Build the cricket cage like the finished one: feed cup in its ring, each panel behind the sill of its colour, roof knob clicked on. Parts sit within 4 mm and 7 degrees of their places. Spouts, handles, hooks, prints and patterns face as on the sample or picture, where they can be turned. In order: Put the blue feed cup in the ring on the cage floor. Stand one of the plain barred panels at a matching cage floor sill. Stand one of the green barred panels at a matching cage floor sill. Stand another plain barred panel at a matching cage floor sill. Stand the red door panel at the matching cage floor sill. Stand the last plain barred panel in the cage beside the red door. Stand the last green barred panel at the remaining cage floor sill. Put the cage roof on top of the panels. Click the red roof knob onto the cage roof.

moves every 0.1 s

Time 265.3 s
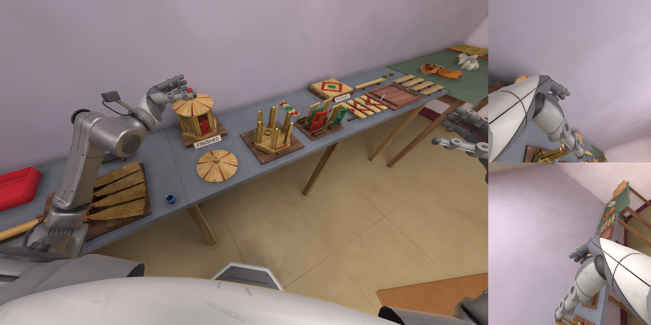C551 R611556321434494575575496566104t509490633i525612635m507613635r489613631e606633222 L453558370586487549548489413104t509510633i525388635m506387635r489387631e375616274

R500499499 L500499499
R500498499 L500498499
R500495499e500496501 L500495499e500496500
R500491499e499491500 L499491499e500491500
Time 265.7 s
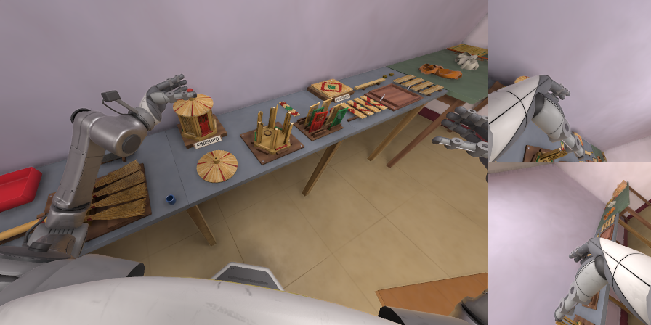C551 R611556321434494575575496566104t509490633i525612635m507613635r489613631e607633222 L453558370586487549548489413104t509510633i525388635m506387635r489387631e375615274

R499486498e499487500 L499486498e500486499
R499483498e499483500 L500482498e500483500
R500479499e500480501 L500478499e500480501
R500475499e503477502 L500475499e500478503
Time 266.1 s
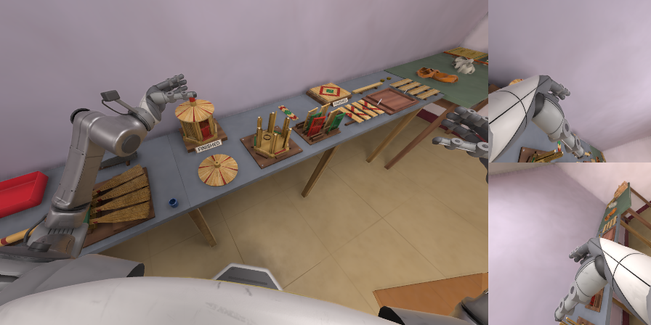C551 R611556321434494575575496566104t509490633i525612635m507613635r489613631e607634222 L453557370586487549548489413104t509510633i525388635m506387635r489387631e375617274

R500473499e505476503 L500474499e500477504
R500474499e504477502 L500474499e500477503
R500477499e500478501 L499477499e500478501
R499477499e500478501 L499477499e500478501
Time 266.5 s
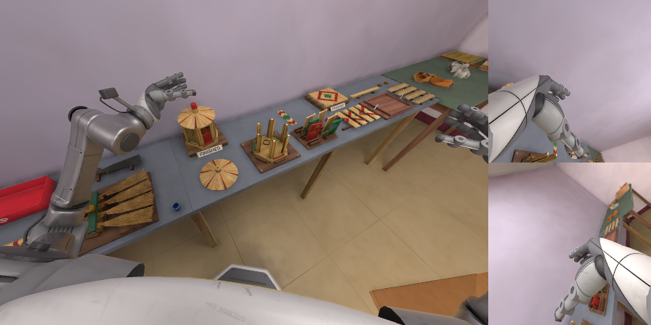C551 R611555321434494575575496566104t509490633i525612635m507613635r489613631e608633223 L453556370586487549548489413104t509510633i525388635m506387635r489387631e375616275

R499478499e499479500 L500478499e500479500
R500479499e499479500 L500478499e501479500
R500478499e499479501 L500478499e500479500
R500477499e501478501 L500477499e500478501
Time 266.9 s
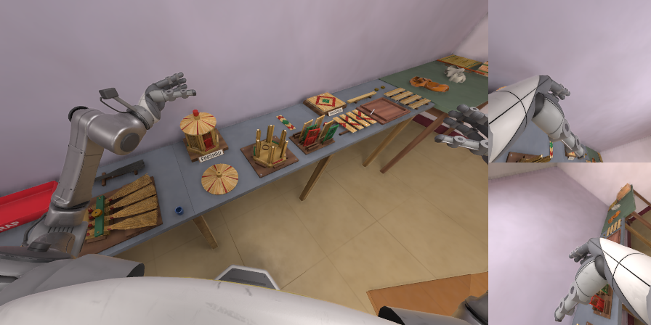C551 R611555321434494575575496566104t509490633i525612635m507613635r489613631e608633223 L453556370586487549548489413104t509510633i525388635m506387635r489387631e375616275

R499477499e500479501 L500478499e500479500
R500477498e500478501 L499477498e500478500
R500478498e499479501 L499478498e500479500
R500479499e499479500 L500479499e500479500
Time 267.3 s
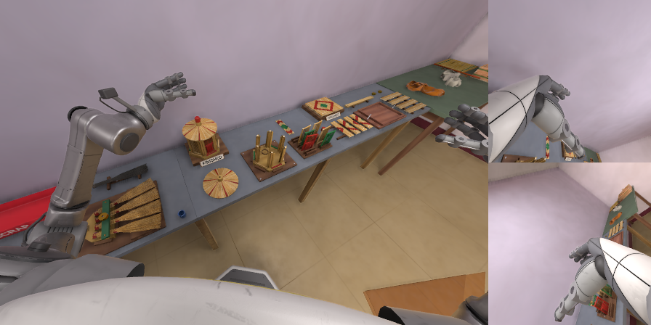C551 R611555321434494575575496566104t509490633i525612635m507613635r489613631e608633223 L453556370586487549548489413104t509510633i525388635m506387635r489387631e375616275

R499478499e500479500 L500478499e501479501
R499478499e500479501 L500478499e501479501
R500478499e500479501 L500477499e500479501
R500478499e499479501 L499478499e500478500
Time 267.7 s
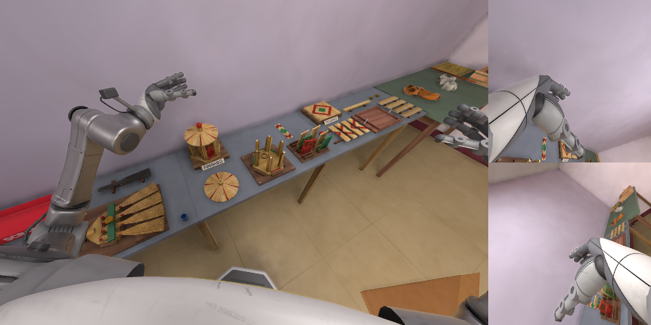C551 R611555321434494575575496566104t509490633i525612635m507613635r489613631e608632223 L453556370586487549548489413104t509510633i525388635m506387635r489387631e375615275

R500478498e499479500 L499478498e500478500
R499478498e500479500 L500478498e500479500
R499478499e500479501 L500478499e501479501
R500477499e501478502 L500477499e500478501
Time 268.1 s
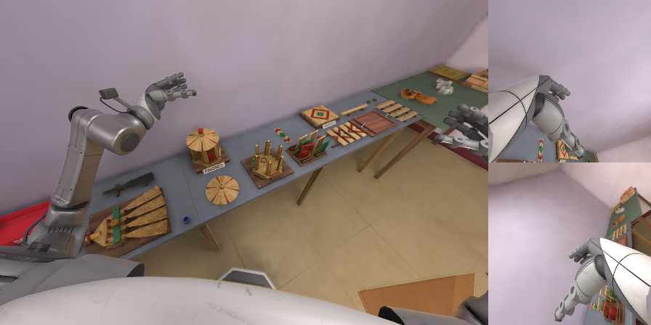C551 R611555321434494575575496566104t509490633i525612635m507613635r489613631e608633222 L453556370586487549548489413104t509510633i525388635m506387635r489387631e375616275

R500478499e500479501 L500478499e500478500
R500478499e499479500 L500478499e500479500
R500478498e499479500 L499478498e501479500
R500477498e500478501 L499477498e500478501
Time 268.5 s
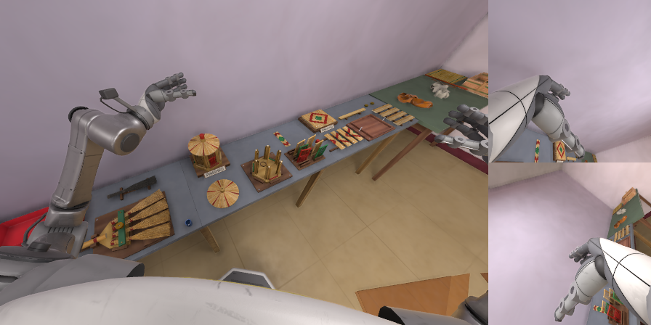C551 R611555321434494575575496566104t509490633i525612635m507613635r489613631e608632222 L453556370586487549548489413104t509510633i525388635m506387635r489387631e375615275

R499478499e500479501 L500478499e500479501
R499479499e499479501 L500479499e501479500
R500483499e495481499 L499483499e501481497
R500487498e495486499 L499487498e501485496
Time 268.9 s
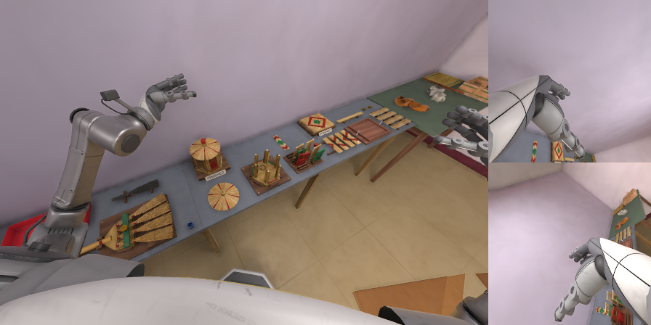C551 R611556321434494575575496566104t509490633i525612635m507613635r489613631e607633222 L453558370586487549548489413104t509510633i525388635m506387635r489387631e375616274

R499492498e497491500 L500491498e501491499
hold
R500498499
hold
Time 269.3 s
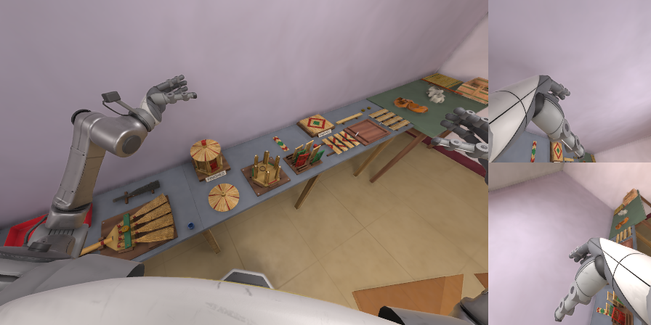C551 R611557321434494575575496566104t509490633i525612635m507613635r489613631e606633222 L453558370586487549548489413104t509510633i525388635m506387635r489387631e375616274

hold
hold
hold
B503496504
R500499499 B509488512
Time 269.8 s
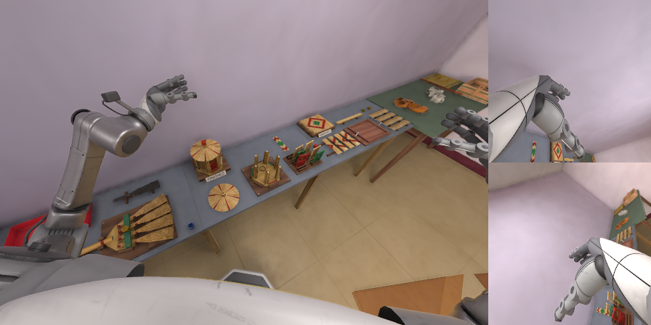C551 R611556321434494575575496566104t509490633i525612635m507613635r489613631e607633222 L453558370586487549548489413104t509510633i525388635m506387635r489387631e376616274

B515479521
B521471529
B527464536
B533457543
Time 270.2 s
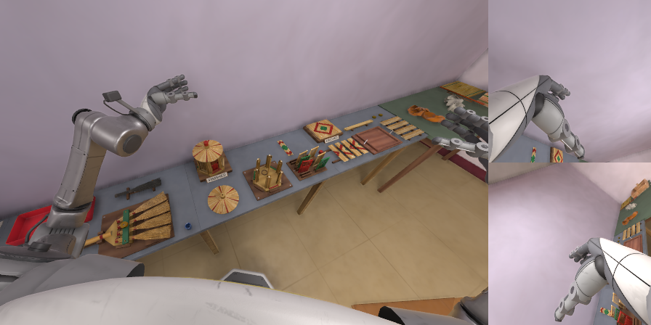C551 R612556322434494575575496566104t509490633i525612635m507613635r489613631e607633223 L454558370586487549547489413104t509510633i525388635m506387635r489387631e376616275

B537452548
B540449552
B542447555
B543446557
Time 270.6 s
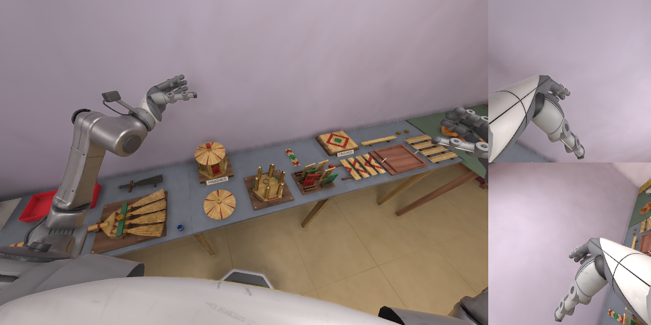C551 R611557322434494575575496566104t509490633i525612635m507613635r489613631e606633223 L453558370586487549548489413104t509510633i525388635m506387635r489387631e375616274

B543445557
B542447554
B539449551
B536454548
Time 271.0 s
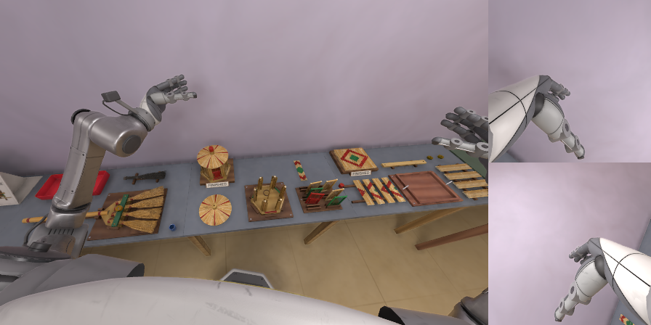C551 R611557321434494575575496566104t509490633i525612635m507613635r489613631e606633222 L453558370586488549548489413104t509510633i525388635m506387635r489387631e374616274

B531459542
B527465535
B520473527
B514481520
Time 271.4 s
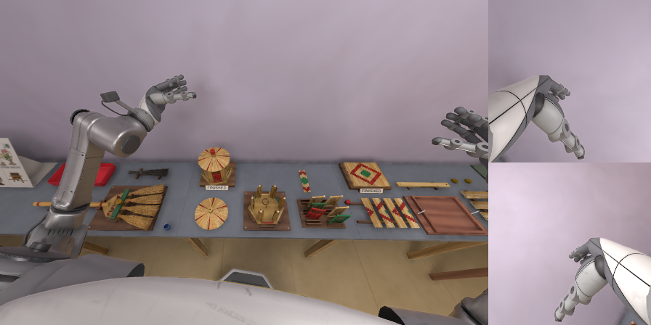C551 R611557321434494574575496566104t509490633i525612635m507613635r489613631e605633221 L453558369586488549548489413104t509510633i525388635m506387635r489387631e374616273

B507490511
L496499497
hold
hold
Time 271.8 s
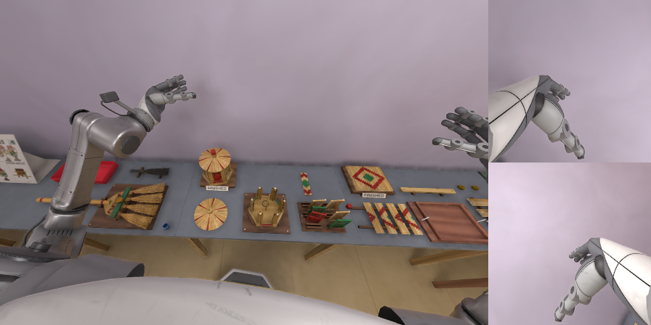C551 R611556321434494574575496566104t509490633i525612635m507613635r489613631e606633222 L453558369586487549548489413104t509510633i525388635m506387635r489387631e375616273

hold
hold
hold
hold
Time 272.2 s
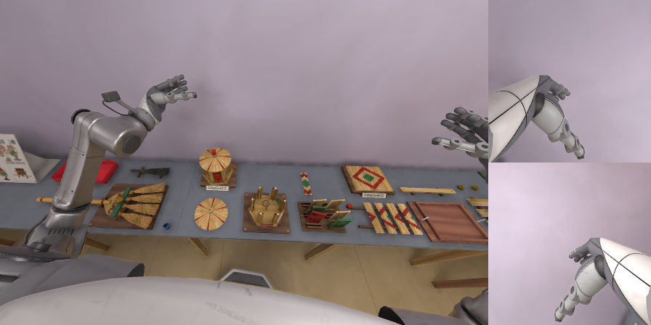C551 R611557321434494575575496566104t509490633i525612635m507613635r489613631e606633222 L453558370586487549548489413104t509510633i525388635m506387635r489387631e375616273

hold
hold
hold
hold
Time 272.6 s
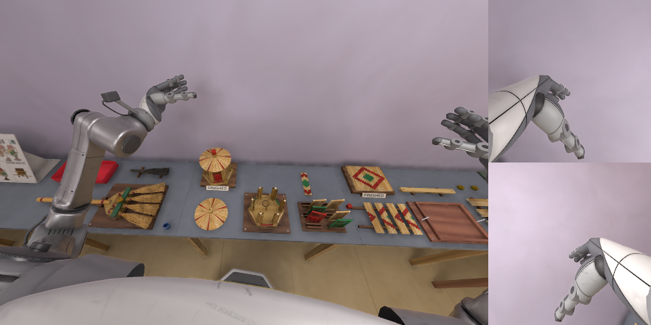C551 R611556321434494575575496566104t509490633i525612635m507613635r489613631e606633222 L453558370586487549548489413104t509510633i525388635m506387635r489387631e375616274

Li499500500m500507500r500502500
Li496500500m499528494r499521500
Li493500500m499554474r499555485
Li493500500m500555451r500563458
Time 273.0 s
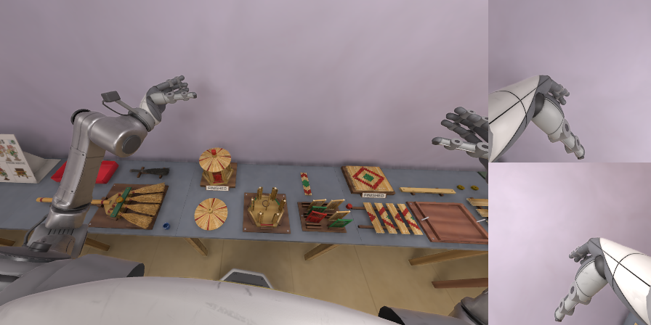C551 R611556321434494575575496566104t509490633i525612635m507613635r489613631e606633222 L453558370586487549548489413091t509510633i521388635m506418628r488412630e375616273

Lm501534457r501545444
Lr502517456
Lm501503492
Lm500501494
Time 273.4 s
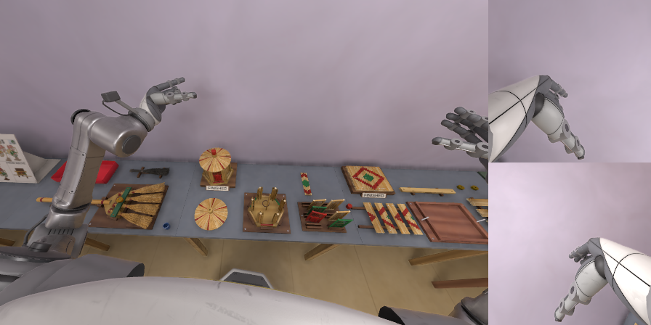C551 R611556321434494575575496566104t509490633i525612635m507613635r489613631e606633222 L453558370586487549548489413074t509510633i517388634m507452586r489457575e375616274

Lr500499498
Ri499500500m500497500 Lr500499499
Ri497500500m499479497r499486501
Ri494500500m499449481r499458493
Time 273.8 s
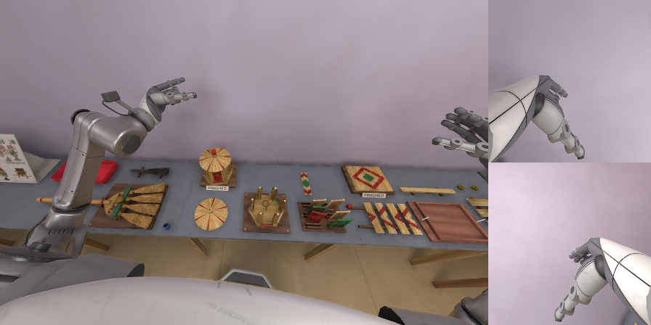C551 R611556321434494575575496566103t509490633i524612635m506607635r488610632e606633222 L453558370586487549548489413074t509510633i517388634m506453580r489456571e375616274

Ri493500499m500441454r500435464
Rm501459451r501448445
Rm501485465r502474453
Rm501497487
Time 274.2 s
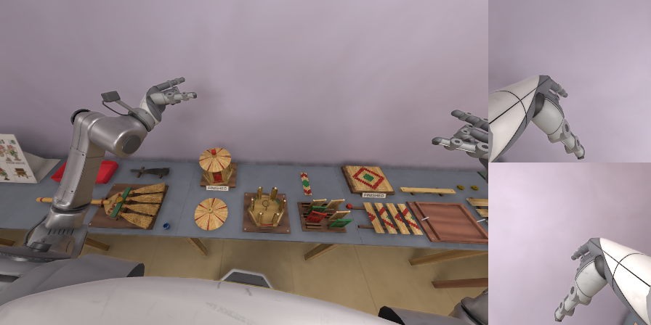C551 R611556321434494575575496566074t509490633i517612634m506548588r488545588e606633222 L453558370586487549548489413074t509510633i517388634m506453580r489456571e375616274

Rm500499496r501499493
Rr500500495
R500501498500500501500t501505501i500492502m500500499 L499501497500500499500t501495501i500508502
R500505497500500504500t501508501i499488502 L496505495501500497500t501492501i499511502
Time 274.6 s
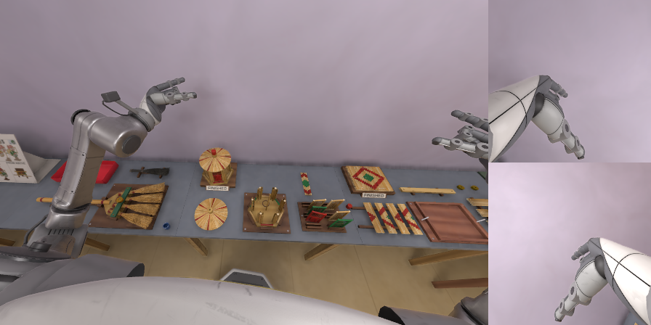C551 R611556321434494575575496566073t509490633i517612634m507547581r489543573e606633222 L453558370586487549548489413074t509510633i517388634m506453580r489456571e375616273

R500509496500499507500t502510500i500486501 L491512490502500493500t502490501i500513501
R500513495501499510500t502510500i500488500 L484521484502499488500t502490500i500511500
R500516494501499513500t502510500i500490500 L479530479502499484500t502491500i500509500
R500520493500499516500t502510500i500490500 L477537476502498482500t502491500i500509500
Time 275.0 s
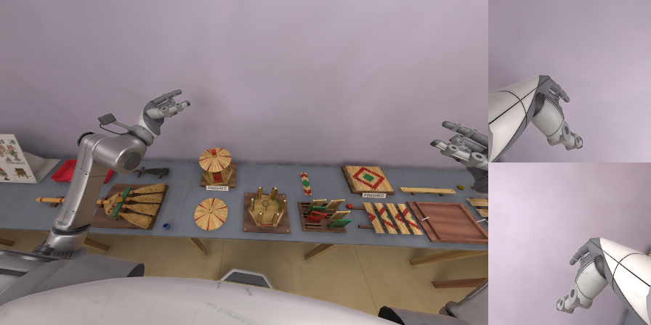C551 R612561320434486574574504567053t511502634i517595636m507547580r489543572e598637219 L448564365584476549547485413053t511498634i517404636m506453580r489456571e378623257

R500523493500498517500t502511500i500490500 L477541475502497481500t502490500i500510500
R500523493500498518500t502511500i500489500 L478544476501496481500t502490500i500510500
R501523494500499518500t502510500i500489500 L479547477500494481500t502491500i500509500
R500523494500499517500t502509500i500489500 L482548478499492482500t502491500i500504500
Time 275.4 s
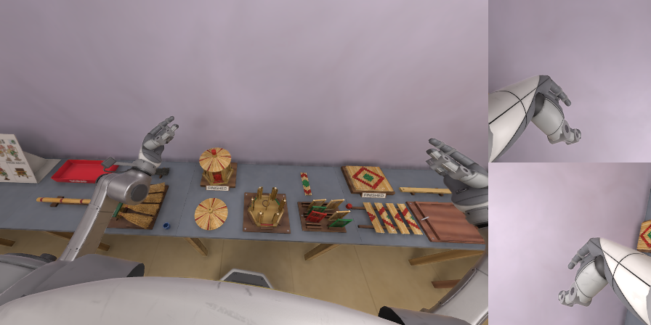C551 R612571318439468572568525569031t513517634i517581636m507547580r489543572e586642216 L437583355569451553546472415034t513485634i516417636m506453580r489456571e384629232

R500523493500499517500t501508500i500489500e475505485 L485547480499491483500t500501500i500503499
R500523493499499518500t501507500e481501477 L488546482499490484500t500491499i501514498m500500498r500500498
R500523493499500518500t502508500i500494499e485499474 L491545484498489484500t500502500i500502500m501500500r500501500
R499523494500500518500t502509500i500495499e486498475 L494542486497489484500t500498500m500500501
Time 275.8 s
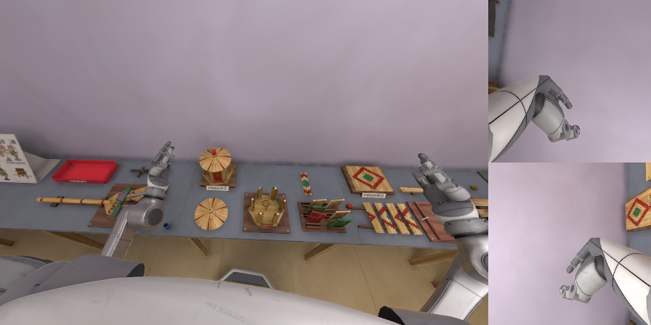C551 R612580315449454572559542569016t515526634i517570636m507547580r489543572e576643208 L431603348547438563549459423022t514478634i517427635m507453579r489456570e400634215

R499522494500500518500t500501500e487498476 L495539489497488485500t500500501m500500501r500500501
R499521494499500518500t500509498i501487497m500500498r500500498e487496477 L497537491498488485500t500498500e547510485
R498522494499500518500t500500501i500500501m500501500r500500499e488496478 L498535491498488485500e539507491
R497521494500501518500t501503501m500500501e489495478 L498533492498489485500e533505495
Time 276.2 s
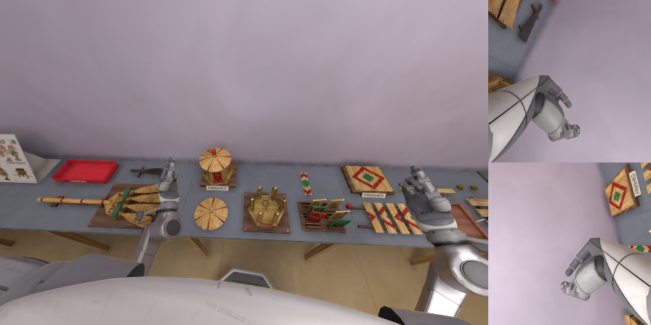C551 R612589313463442573546557569004t516534633i518561634m507547579r489543571e571642198 L428619344522433571551446433025t514478634i517421636m507453580r489457571e418638208

R497521495500501517500t499499500i499504501m500500501r500500501e491495479 L498532494498489484500e532505498
R497520495499501517500t500502500i499502500e492494481 L499529495498489484500e530504500
R497520495499501518500e493494482 L500527495498490483500e525504502
R497520495500501518500e494494482 L500525495498490483500e519503503
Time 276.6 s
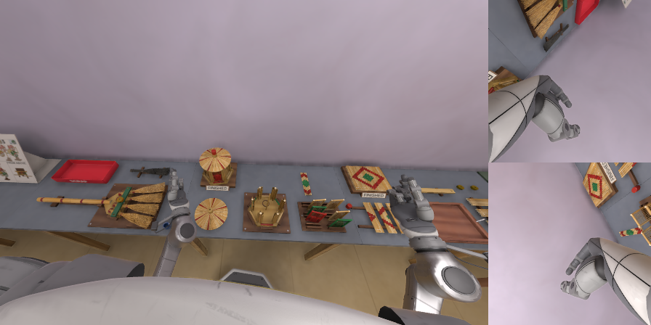C551 R612597312477436573533566568007t516533634i517565635m507547580r489543571e567639190 L427630342498433574548434442025t514478634i517421636m507453580r489457571e430640208

R496520495500501518500i500501500e495494483 L499524495498491483500e514503504
R496519496499501517500e495493484 L499523495497492482500e510502505
R495518496499501517500e496494486 L499521495497492482500e507502505
R495518496500502518500e495494487 L499520495497493482500e504502505
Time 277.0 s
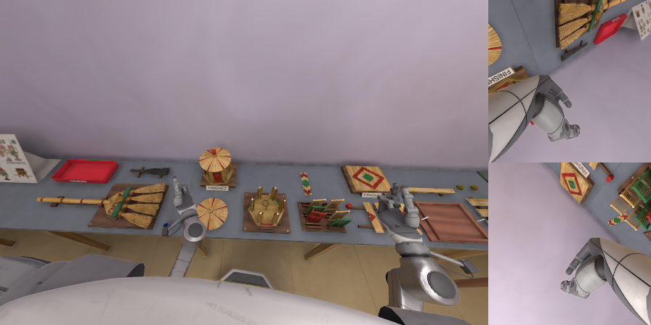C551 R612606310498433574514573567007t516534634i517566635m507547580r489543571e564637183 L425642340470440574535421450025t514478634i517421636m507453580r489457571e434641210

R495518496500502518500e492496490 L498518496498493482500e501502505
R495517497499502518500e489497494 L498516496497494481500e498501505
R495517497499502517500e488498495 L498515496497494481500e495501505
R494517497500502517500 L497515495496495481500e491501504
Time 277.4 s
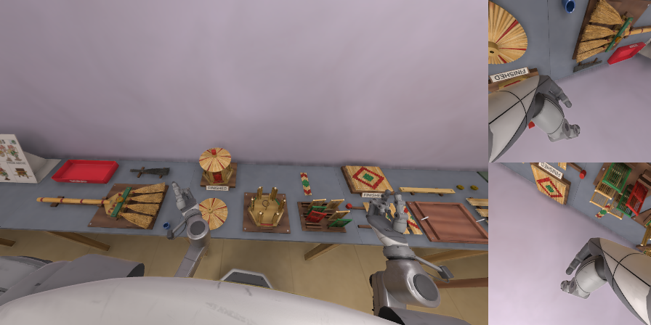C551 R611614309518435574496575566007t516534634i517566635m507547580r489543571e560636180 L424650338449454573516412456025t514478634i517421636m507453580r489457571e432642212

R494516497500502518500 L496514494496495481500e488501504
R493515498500502518500 L496512494496495481500e485500505
R494514498500503518500 L495510495496496482500e481499506
R494514498500503518500 L495510495496496482500e478499507
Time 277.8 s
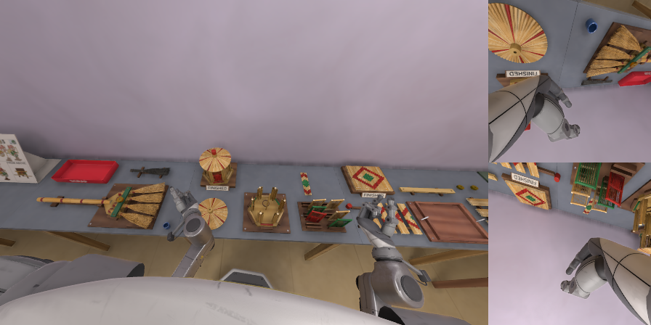C551 R609621308537442573479571567007t516534634i517566635m507547580r489543571e556635179 L422656336435474571495408461025t514478634i517421636m507453580r489457571e426642214

R493514499500502517500 L495510495496496481500e475498507
R492514499500502517500 L495509494495497481500e481498504
R492513499500503518500 L494508494494497481500e492498499
R492512499500503518500 L493508494494497482500
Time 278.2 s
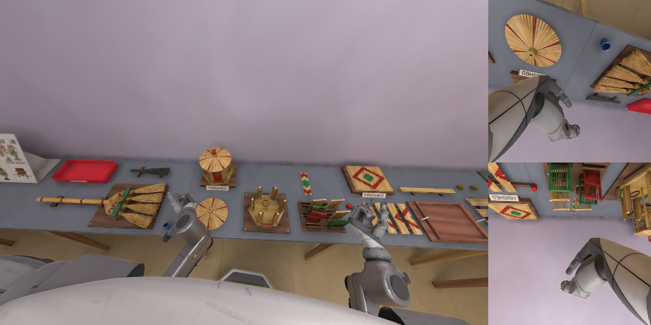C551 R607627307553454571464564568007t516534634i517566635m507547580r489543571e555634176 L419661333427498569471410467025t514478634i517421636m507453580r489457571e419641215

R492512499500503518500 L494507494495497482500
R491512499500503517500 L494507494494497482500
R490511500500503517500 L493506494494497481500
R489510501500503518500 L492506494494497482500
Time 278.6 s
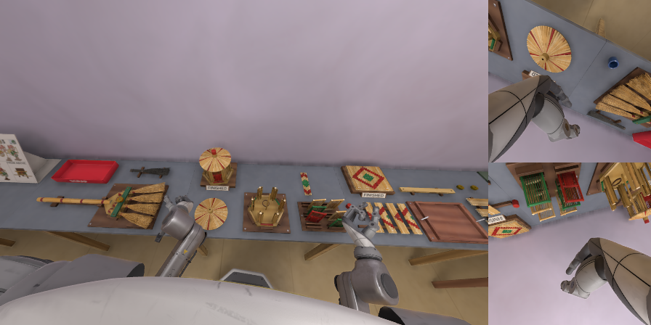C551 R604633307566469569452553570007t516534634i517566635m507547580r489543571e555633175 L417665331427522565450418472025t514478634i517421636m507453580r489457571e417640214

R489510500500503518500 L491506494494498482500
R489510500500503518500 L491505494493498482500
R488510500500503517500 L491505494493498482500
R488509501500503517500 L491505494492498482500
